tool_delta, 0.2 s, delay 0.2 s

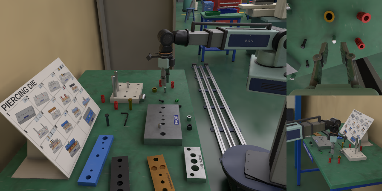R 96 487 1084, 0 100 0, 45 0 89, 29. Base. Camera 556, -2 46 89, 100 4 0

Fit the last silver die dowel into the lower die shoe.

R501499526500500500496
